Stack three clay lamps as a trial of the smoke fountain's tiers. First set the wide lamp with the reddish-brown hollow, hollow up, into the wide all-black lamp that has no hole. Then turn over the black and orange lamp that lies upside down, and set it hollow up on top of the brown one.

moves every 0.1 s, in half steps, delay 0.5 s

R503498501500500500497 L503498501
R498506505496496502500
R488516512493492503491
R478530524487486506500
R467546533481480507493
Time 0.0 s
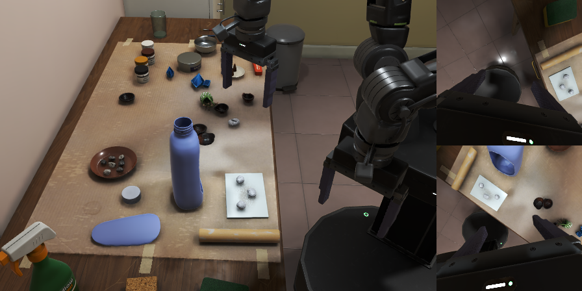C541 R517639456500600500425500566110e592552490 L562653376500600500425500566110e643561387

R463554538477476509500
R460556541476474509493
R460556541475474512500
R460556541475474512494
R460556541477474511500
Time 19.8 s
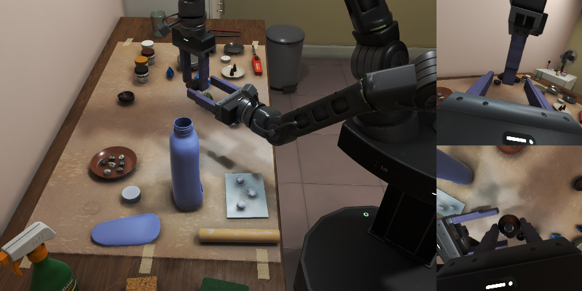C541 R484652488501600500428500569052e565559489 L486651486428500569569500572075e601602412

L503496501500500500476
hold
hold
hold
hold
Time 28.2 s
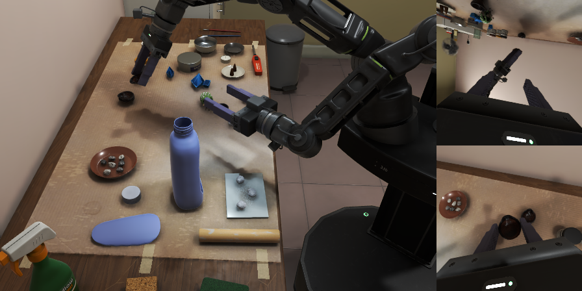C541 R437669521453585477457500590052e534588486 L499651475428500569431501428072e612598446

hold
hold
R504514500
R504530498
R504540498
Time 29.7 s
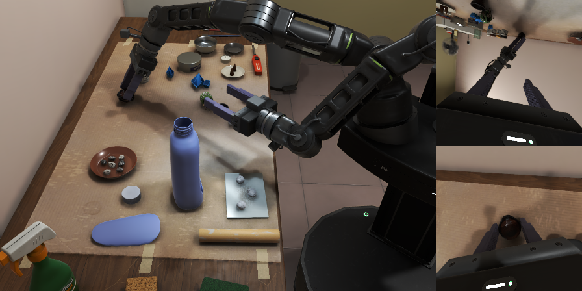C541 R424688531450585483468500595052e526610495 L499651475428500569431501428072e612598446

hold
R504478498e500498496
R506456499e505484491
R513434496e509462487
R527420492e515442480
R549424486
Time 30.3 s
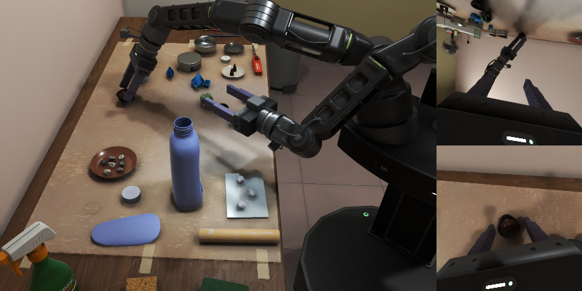C541 R424688531450585483468500595069e526610495 L499651475428500569431501428072e612598446

R564440481500500500500
R557460484
R541474489
R522486494
hold
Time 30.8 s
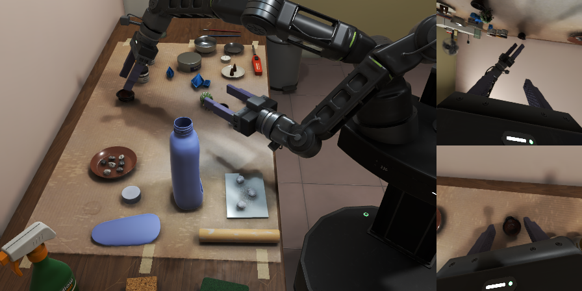C541 R427675530450585483468500595069e528601491 L499651475428500569431501428072e612598446

hold
hold
hold
hold
hold
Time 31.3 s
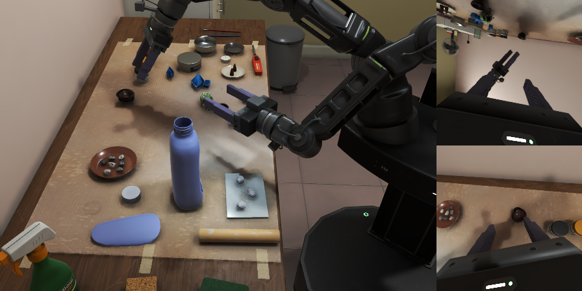C541 R438665526449585483468500595069e536584485 L499651475428500569431501428072e612598446

R502496499
hold
hold
hold
hold
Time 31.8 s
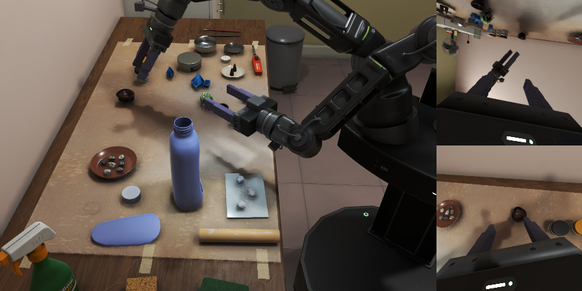C541 R438665526450585483468500595069e536584485 L499651475428500569431501428072e612598446

hold
hold
hold
hold
hold
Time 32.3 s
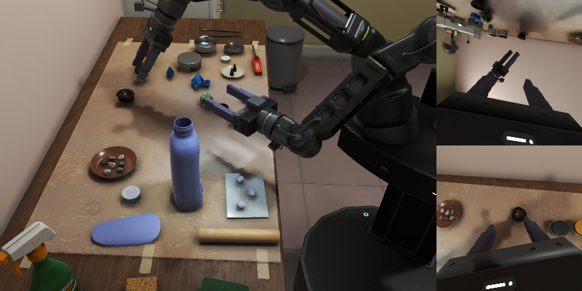C541 R438665526450585483468500595069e536584485 L499651475428500569431501428072e612598446

done
